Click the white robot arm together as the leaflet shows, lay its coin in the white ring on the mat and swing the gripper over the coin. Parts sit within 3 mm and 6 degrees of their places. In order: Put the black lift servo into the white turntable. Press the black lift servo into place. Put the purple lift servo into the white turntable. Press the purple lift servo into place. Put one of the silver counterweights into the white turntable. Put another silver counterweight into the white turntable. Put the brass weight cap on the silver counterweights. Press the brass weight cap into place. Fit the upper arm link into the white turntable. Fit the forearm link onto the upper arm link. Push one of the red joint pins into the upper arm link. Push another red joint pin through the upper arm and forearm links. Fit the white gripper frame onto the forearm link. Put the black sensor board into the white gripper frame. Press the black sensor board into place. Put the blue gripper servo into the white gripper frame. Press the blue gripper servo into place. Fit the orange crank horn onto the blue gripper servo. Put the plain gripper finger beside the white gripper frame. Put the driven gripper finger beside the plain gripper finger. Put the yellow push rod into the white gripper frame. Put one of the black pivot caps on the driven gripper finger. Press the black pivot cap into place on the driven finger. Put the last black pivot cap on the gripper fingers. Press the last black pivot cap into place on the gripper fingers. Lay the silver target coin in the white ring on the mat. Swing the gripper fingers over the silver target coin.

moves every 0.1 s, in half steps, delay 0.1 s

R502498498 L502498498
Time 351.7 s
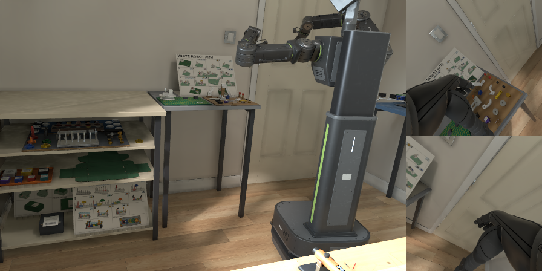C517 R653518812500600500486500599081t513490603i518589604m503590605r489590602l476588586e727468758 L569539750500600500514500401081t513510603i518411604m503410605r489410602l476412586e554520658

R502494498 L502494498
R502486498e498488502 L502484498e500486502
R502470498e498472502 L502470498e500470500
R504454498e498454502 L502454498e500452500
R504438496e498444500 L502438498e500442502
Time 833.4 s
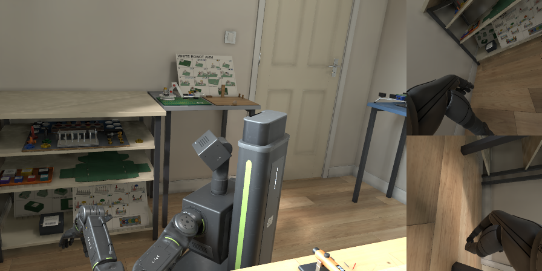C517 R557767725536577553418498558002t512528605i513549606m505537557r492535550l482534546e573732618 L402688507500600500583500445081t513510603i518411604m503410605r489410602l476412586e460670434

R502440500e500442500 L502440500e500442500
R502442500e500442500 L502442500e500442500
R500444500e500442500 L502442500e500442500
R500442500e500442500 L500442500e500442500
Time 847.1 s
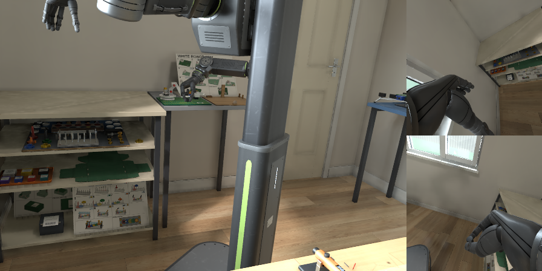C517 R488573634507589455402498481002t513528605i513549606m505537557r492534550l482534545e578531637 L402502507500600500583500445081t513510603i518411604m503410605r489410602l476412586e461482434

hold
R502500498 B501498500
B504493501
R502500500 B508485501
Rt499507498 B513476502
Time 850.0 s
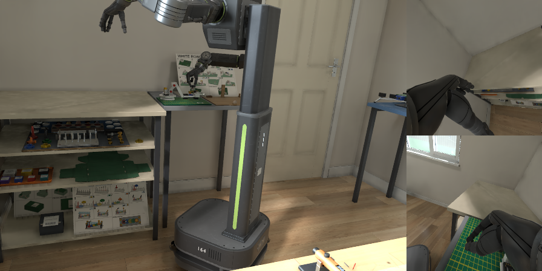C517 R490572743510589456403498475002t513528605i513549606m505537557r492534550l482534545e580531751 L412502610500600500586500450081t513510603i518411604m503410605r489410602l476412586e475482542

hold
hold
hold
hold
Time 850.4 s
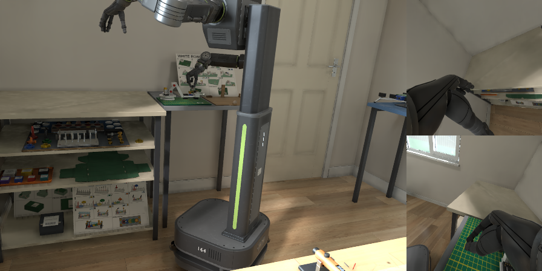C517 R490573743510589456403498475002t513528605i513549606m505537557r492534550l482534545e579531751 L412502611500600500586500450081t513510603i518411604m503410605r489410602l476412586e475482542

hold
hold
hold
hold
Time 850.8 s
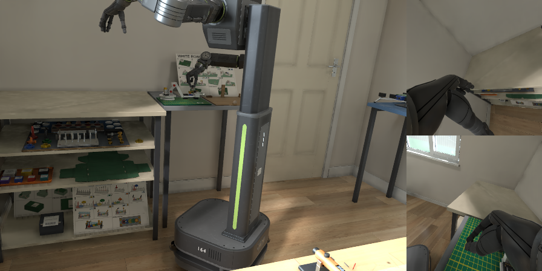C517 R490573743510589456403498475002t513528605i513549606m505537557r492534550l482534545e579531751 L412502611500600500586500450081t513510603i518411604m503410605r489410602l476412586e475482542

R504510500
R504522500t500507498
R506540503
R506554505
R508566505
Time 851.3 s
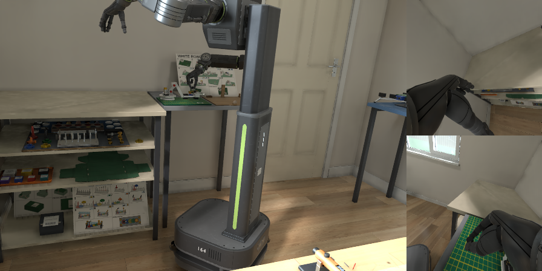C517 R490575743510589456403498475002t512528605i513549606m505537557r492534550l482534545e579531751 L412502611500600500586500450081t513510603i518411604m503410605r489410602l476412586e475482542

R508570505
R508566505
R506556505502502500500t500508497i501492497
R506544503i502491497
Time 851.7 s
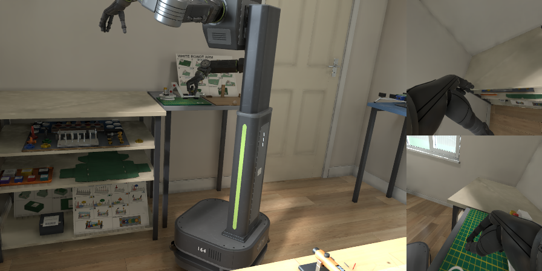C517 R491586744510589455403498475002t512528605i513549606m505537557r492534550l482534545e577534748 L412502611500600500586500450081t513510603i518411604m503410605r489410602l476412586e475482542

R504532500t501509497i502490497m500500499r500501499
R504520500t501507498i501493498
R502510500500500500500m500501500
Rm500500501r500500501
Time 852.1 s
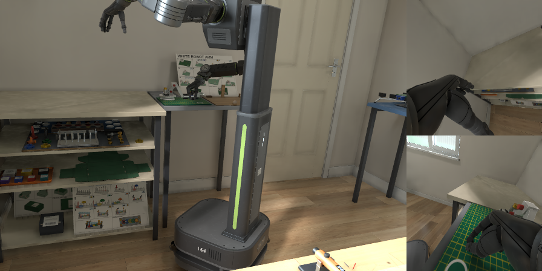C517 R492592744509589456403498476002t512528605i514549606m505537556r492535550l482534545e576536746 L412502611500600500586500450081t513510603i518411604m503410605r489410602l476412586e475482542

R502500500
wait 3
R502502500
R502506500
R502510500
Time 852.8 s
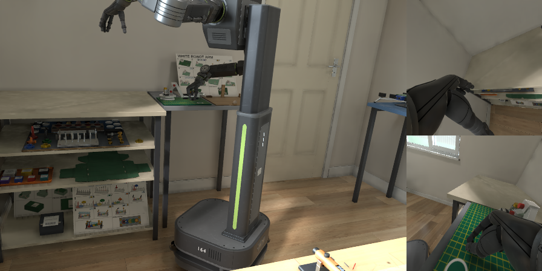C517 R492593745509589456403498476002t512528605i513549606m505537557r492535551l482534546e576536746 L412502611500600500586500450081t513510603i518411604m503410605r489410602l476412586e475482542

R502510500
R502510500
R502508500
hold
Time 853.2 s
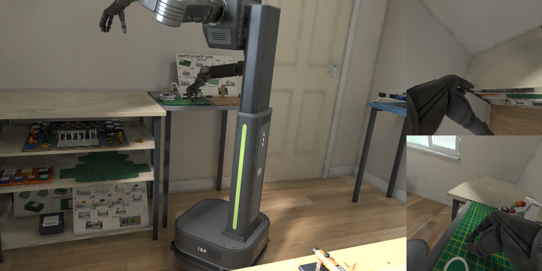C517 R492594745509589456403498476002t512528605i513549606m505537557r492535551l482534546e575536746 L412502611500600500586500450081t513510603i518411604m503410605r489410602l476412586e475482542

R502504500t502507499
hold
hold
hold
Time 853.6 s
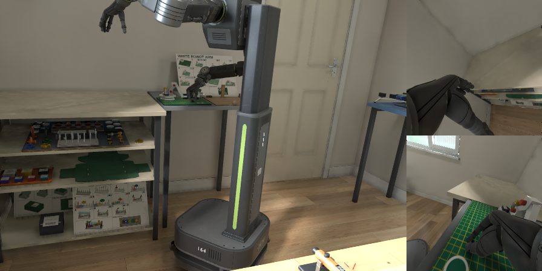C517 R492595745509589456403498476003t512528605i513549606m505537557r492535551l482534546e575536746 L412502611500600500586500450081t513510603i518411604m503410605r489410602l476412586e475482542

hold
Rt501503499i501497499
Rt499500500i500499500
Rt500499500i500501500
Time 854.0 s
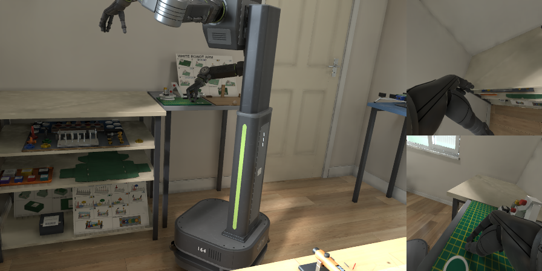C517 R492595745509589456403498476003t513528605i513549606m505537557r492535551l482534546e575536746 L412502611500600500586500450081t513510603i518411604m503410605r489410602l476412586e475482542

Rt500498500i500501500
Rt500497500i500502500
Rt500497500i500503500
Rt500492499i499508499m500500502r500500502l500500501
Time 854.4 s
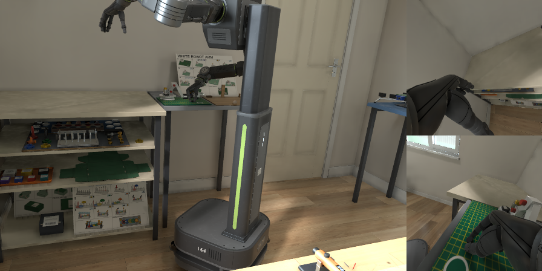C517 R491595745509589456403498476005t513526605i513551606m505537557r492535551l482534546e575537746 L412502611500600500586500450081t513510603i518411604m503410605r489410602l476412586e475482542

Ri499506499m500499503r500499503
Rm500500504r500498503l500500501
Rt500500499i500501500m500500503r500499503l500500501
Rt500502500l500500501
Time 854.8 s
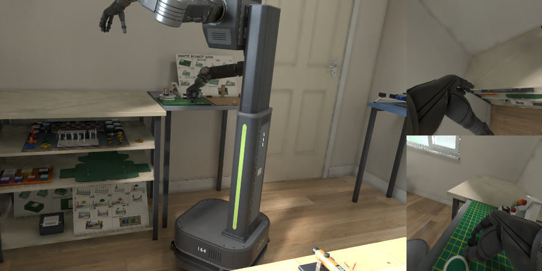C517 R492595745509589456403498476015t513519604i512558605m506536560r492534553l482534546e575537746 L412502611500600500586500450081t513510603i518411604m503410605r489410602l476412586e475482542

Ri500499500m500500501l500500501
R502498498m500500501l501499503
R502496498t500501500
R502492500
R504488500
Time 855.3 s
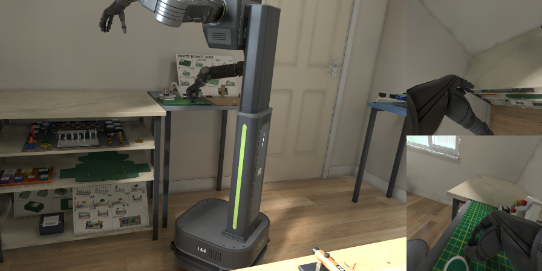C517 R491595745509589456403498476013t513521604i513557606m506536562r492534555l482533550e575537746 L412502611500600500586500450081t513510603i518411604m503410605r489410602l476412586e475482542

R504482500
R502478500
R502478500
R502480500
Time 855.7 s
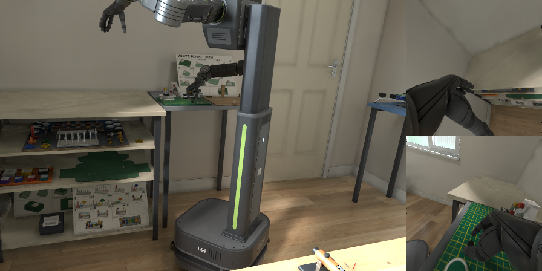C517 R492592745509589456403498476013t513521604i513557606m506536562r492534555l482533550e576536746 L412502611500600500586500450081t513510603i518411604m503410605r489410602l476412586e475482542

R502486500
hold
hold
hold
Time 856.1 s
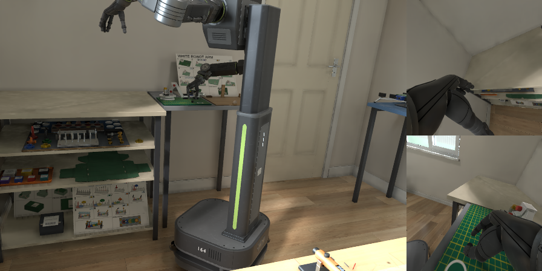C517 R492590745509589456403498476013t513521604i513557606m506536562r492534555l482533550e577535747 L412502611500600500586500450081t513510603i518411604m503410605r489410602l476412586e475482542

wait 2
R502496498512498503500
R504494496527496507500
R505494494543494512500
R505496492555494517500
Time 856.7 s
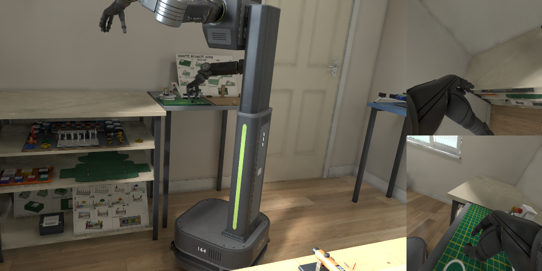C517 R492590745508592463403499474013t513521604i513557606m506536562r492534555l482533550e578535747 L412502611500600500586500450081t513510603i518411604m503410605r489410602l476412586e475482542

R505498492560492520500
R505500490564492520500
R505502490566492522500
R503502490562492522500
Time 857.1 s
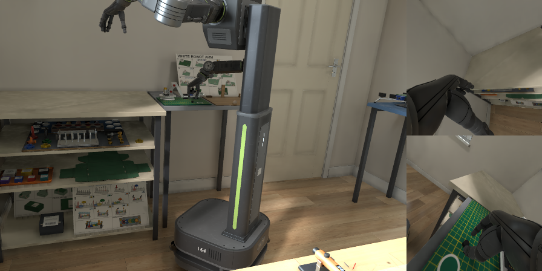C517 R492590745500600494405499470013t513521604i513557606m506536562r492534555l482533550e584533745 L412502611500600500586500450081t513510603i518411604m503410605r489410602l476412586e475482542

R503504492550494519500
R503506494537494514500
R502506496523496508500
hold
